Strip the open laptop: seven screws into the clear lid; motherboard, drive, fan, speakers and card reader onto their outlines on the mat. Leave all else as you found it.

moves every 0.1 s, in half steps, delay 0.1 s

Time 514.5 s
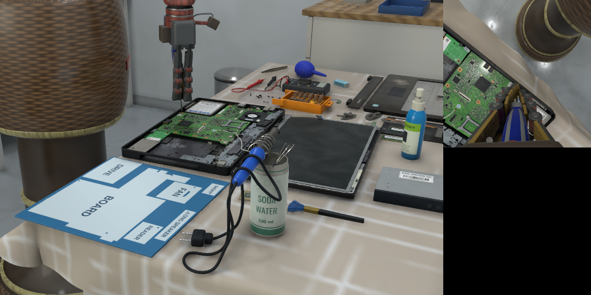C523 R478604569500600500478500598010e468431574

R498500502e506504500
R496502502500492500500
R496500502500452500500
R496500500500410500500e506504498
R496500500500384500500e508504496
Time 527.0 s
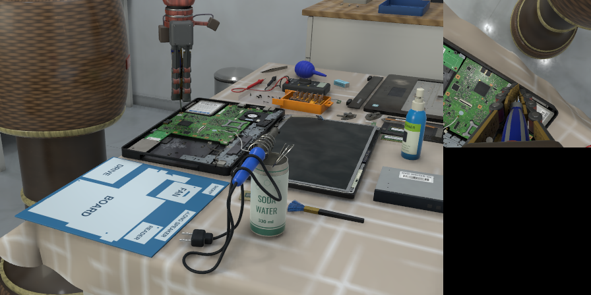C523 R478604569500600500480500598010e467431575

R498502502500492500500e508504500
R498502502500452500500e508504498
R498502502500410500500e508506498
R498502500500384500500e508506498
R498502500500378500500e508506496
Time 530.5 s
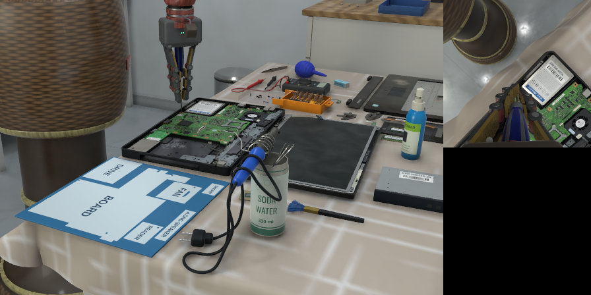C523 R479603569500600500598500521010e468430575

R498498500500618500500
R500498500498618500500
R498498502500618500500
R498498500500618500500
R498498500500618500500
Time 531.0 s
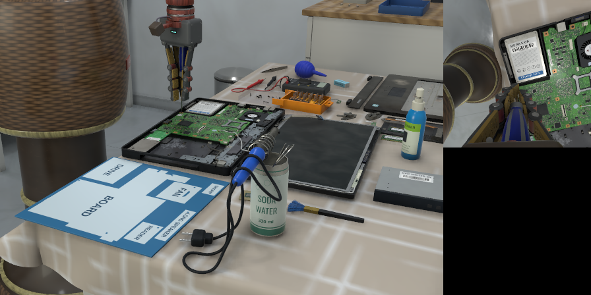C523 R479603569500600500567500426010e468430574

R498498498500618500500
R496498500498618500500
R496498500498620500500
R496496502498620500500
R498496500500618500500
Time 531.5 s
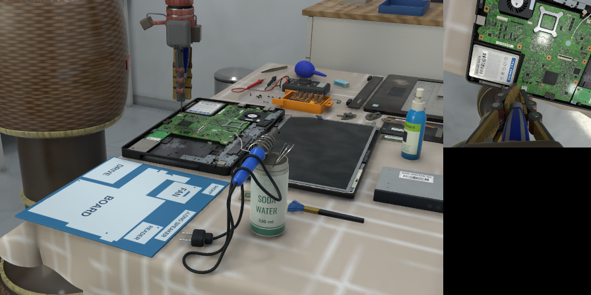C523 R478603569500600500479500402010e467431575

R498498500500618500500
R498498500500618500500
R496498500498618500500
R496496502498618500500
R496498502498618500500
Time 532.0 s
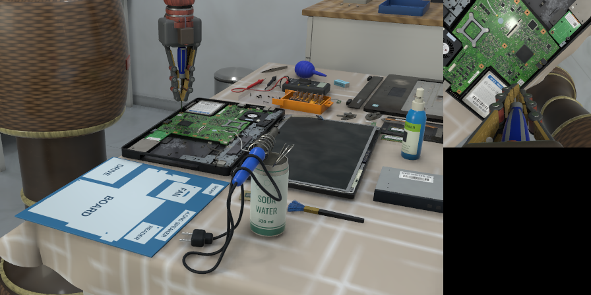C523 R478603569500600500405500469010e468431574

R496498502500618500500
R494498504500618498500e500502500
R498496504500620498500e500502502
R498498504498620498500e506502502
R498498504500620500500e508502498
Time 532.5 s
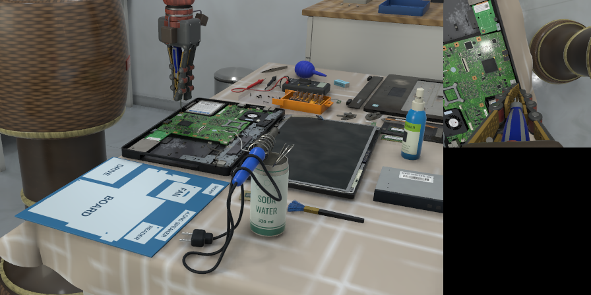C523 R478603569500600500426500567010e468430574

R498500504500612500500e508502498
R498500502500574500500e506504498
Re504504502
R496500502
R496502502498492500500e508506500
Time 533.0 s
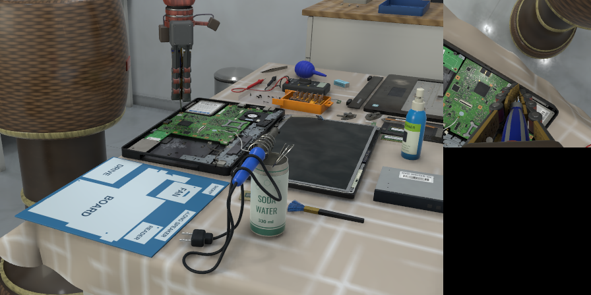C523 R478603569500600500480500598010e468431574

R496502502500454500500
R496502502500410500500
R498502500500386500500
R498502500500380500500
R498502500502378500500
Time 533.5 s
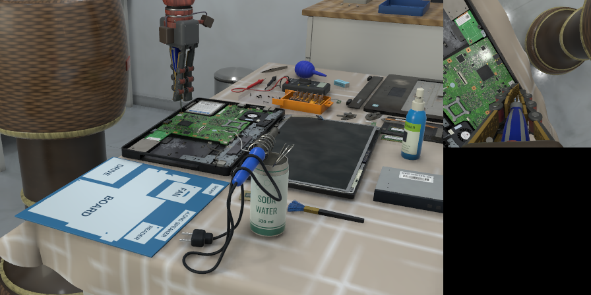C523 R478604569500600499428501569010e468431575

R498502500502378500500
R498502502500378500500
R498502502500378500500
R498500502500378500500
R498500502500378502500
